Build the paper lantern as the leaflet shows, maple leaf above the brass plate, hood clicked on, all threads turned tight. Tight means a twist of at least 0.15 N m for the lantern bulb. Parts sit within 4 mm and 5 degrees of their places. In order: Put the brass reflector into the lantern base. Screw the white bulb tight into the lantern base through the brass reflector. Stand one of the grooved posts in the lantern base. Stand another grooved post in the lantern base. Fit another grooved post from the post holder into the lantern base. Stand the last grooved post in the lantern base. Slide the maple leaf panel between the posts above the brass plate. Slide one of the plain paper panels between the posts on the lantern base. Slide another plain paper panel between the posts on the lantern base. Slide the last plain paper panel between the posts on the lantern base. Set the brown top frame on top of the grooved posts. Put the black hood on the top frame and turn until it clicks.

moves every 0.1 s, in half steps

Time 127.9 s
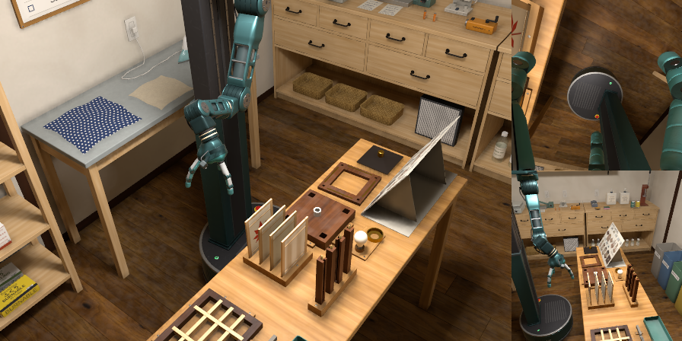C539 R451790596492599491428501569148t500416653i573542653m427542653e471756669

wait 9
R504498501
R526492500497494500500t500506500i495497500m505497500
R548482501493486499500t500512500i490494500m510494500
R574474501491480498500t500511500i490494500m510494500
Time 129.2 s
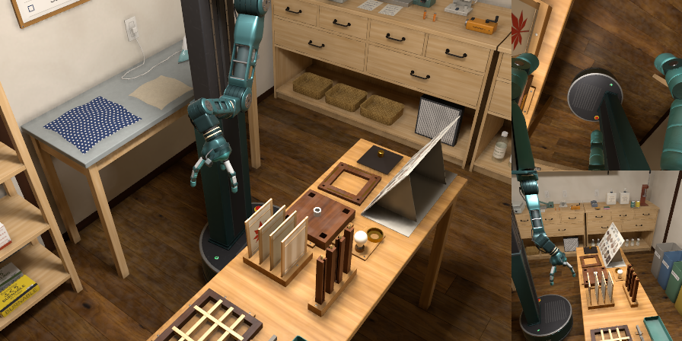C539 R456788596493599488425502566140t500422653i568539653m432539653e473757670

R592468500490476497500t500509500i491495500m509495500
R607462502487472497500t500506500i497498500m503498500
R614460503485470496500t500503500i500500499m500500499
R615458501485470496500t500503501i488493501m512493501
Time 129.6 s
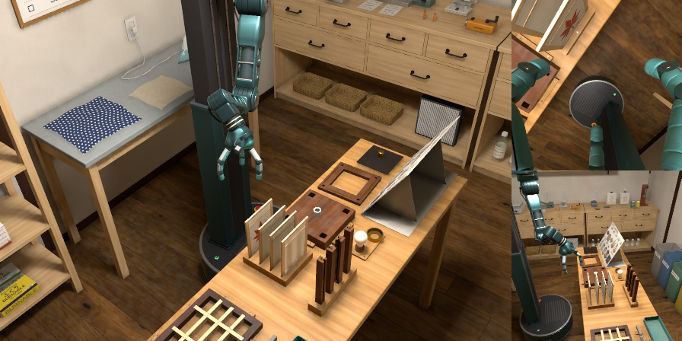C539 R478780596498597478413509549122t500432653i560535653m440535653e480759672

R615460501485470496500t500496500i499499500m501499500
R617460502484470497500t500500499i499499500m501499500
R617458502485470496500i504502499m496502499
R616458504485470496500
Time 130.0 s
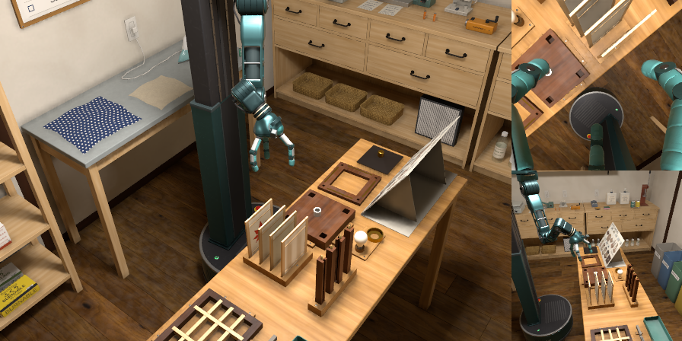C539 R500772596504595468406514530117t500431653i557533653m443533653e487760672

R614458503485470496500t500501500
R615458501484470497500
R615458501484470497500
R614460503485470496500
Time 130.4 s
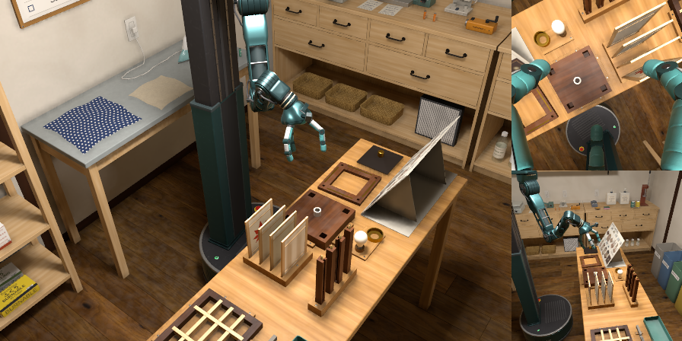C539 R528762597515590459402518504118t500432652i558534652m442534652e495758669

R614458503485470496500
R608462503485470496500
R598464503485474496500
R580470503488478496500
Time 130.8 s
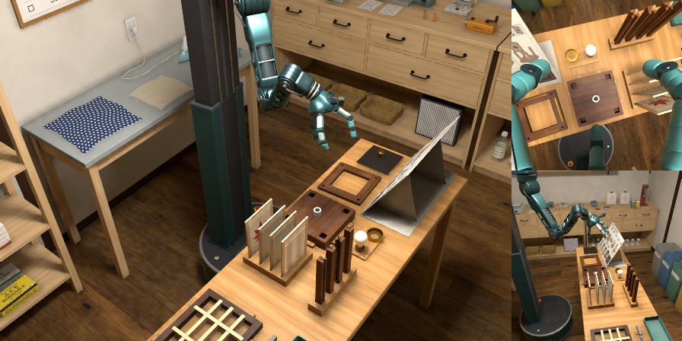C539 R552754597526585454404519481118t500432652i558534652m442534652e504755665

R562476504491482498500
R542484503494488498500
R526490500497494497500
hold
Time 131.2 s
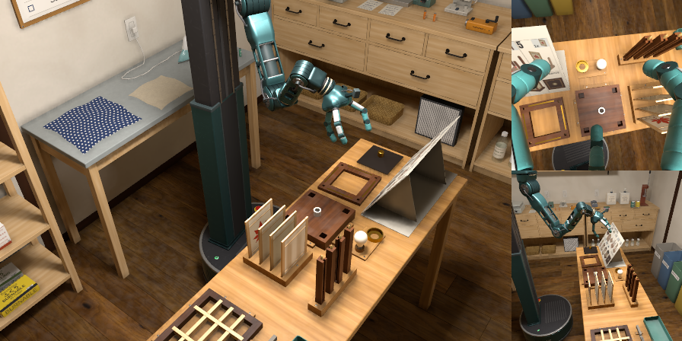C539 R562750597532582453406519471118t500432652i558534652m442534652e508752663

hold
hold
R500500500
hold
B500500496
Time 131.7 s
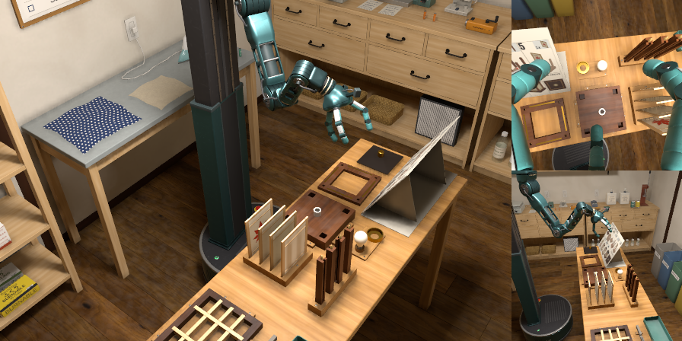C539 R562750597532582453406520471118t500432652i558534652m442534652e509752663

B500500490
B500500482
B500500474
B500500466
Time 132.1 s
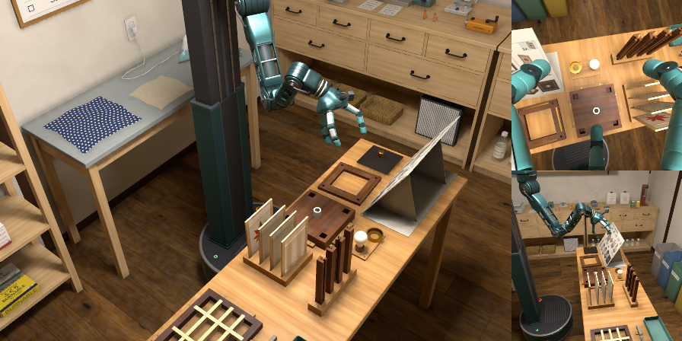C539 R555750592529582451405520477118t500432652i558534652m442534652e506752661

R497500500 B500500460
B500500454
R498500499 B500500448
B500500442
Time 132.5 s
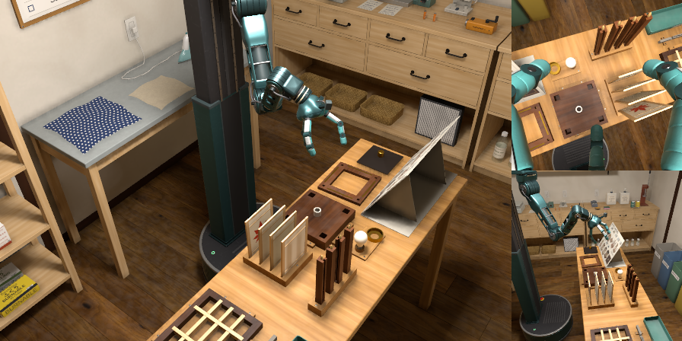C539 R539750583523582448403520488118t500432652i558534652m442534652e498752657

B500500436
B500500432
B500500427
B500500424
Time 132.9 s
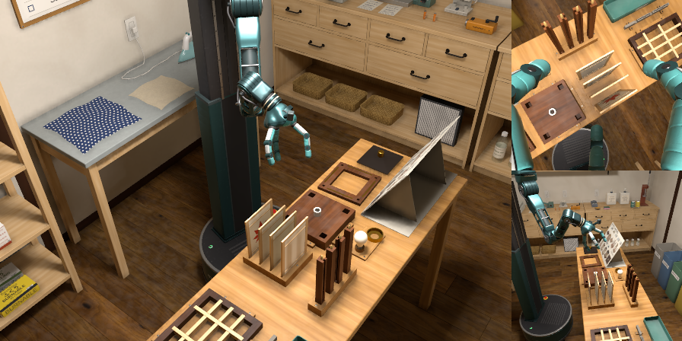C539 R507750571510582444403520511118t500432652i558534652m442534652e486752653

R498500501 B500500421
B500500419
B500500416
B500500415
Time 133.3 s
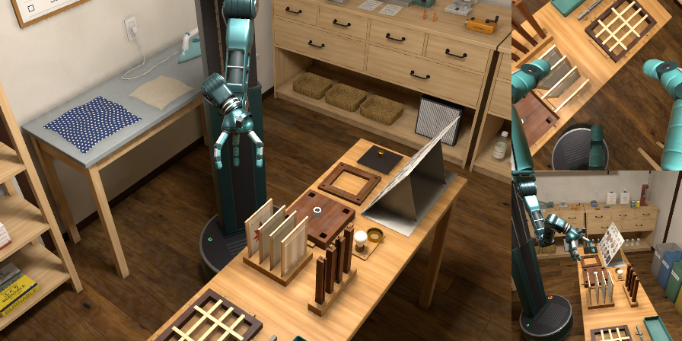C539 R475750567498582443407520531118t500432652i558534652m442534652e470752652

B500500415
B500500415
B500500416
B500500418
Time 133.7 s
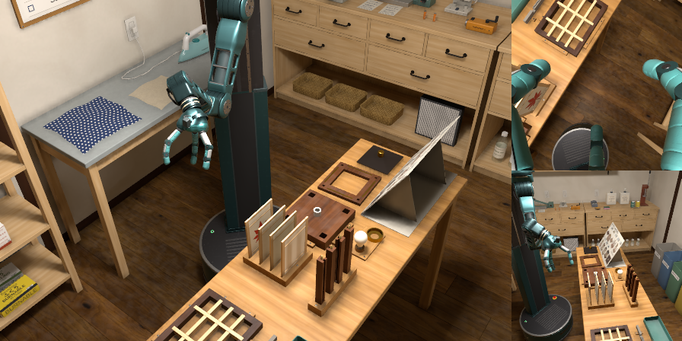C539 R433750573482582446420520556118t500432652i558534652m442534652e454752655

B500500420
B500500423
B500500426
B500500430
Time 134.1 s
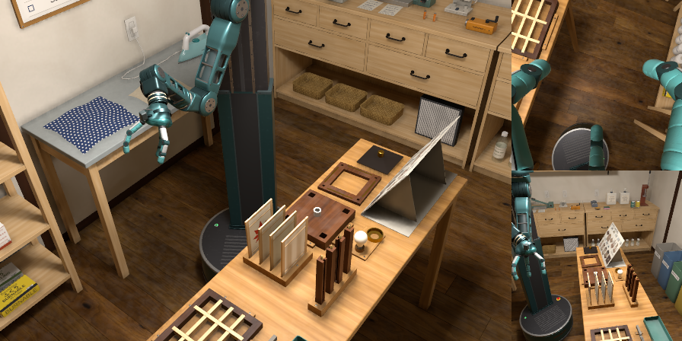C539 R402750585470582451435520573118t500432652i558534652m442534652e441752661

B500500435
R502500499 B500500441
B500500447
B500500453
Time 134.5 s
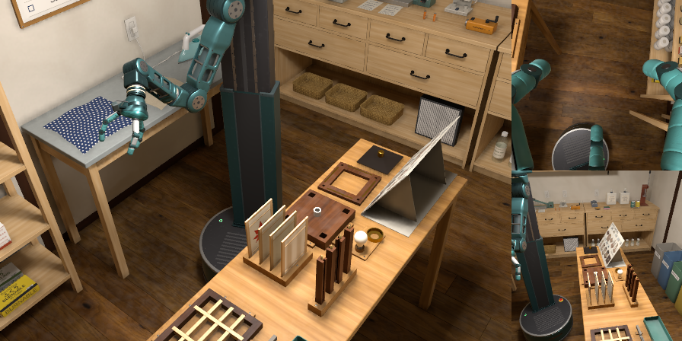C539 R381750599462582457448520583118t500432652i558534652m442534652e431752667

R502500499 B500500459
B500500466
B500500473
R502498499 B500500480
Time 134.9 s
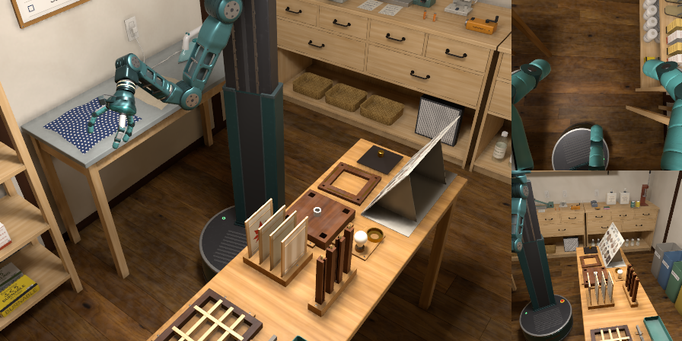C539 R370750609458582461456520588118t500432652i558534652m442534652e426752672

B500500488
R503500497
B504500500
B512500502
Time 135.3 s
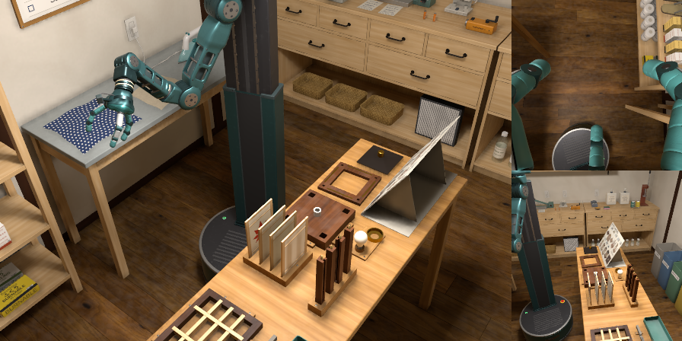C539 R369749609458582461458520588118t500432652i558534652m442534652e425752672

B521500504
B530500506
B538500508
B546500509
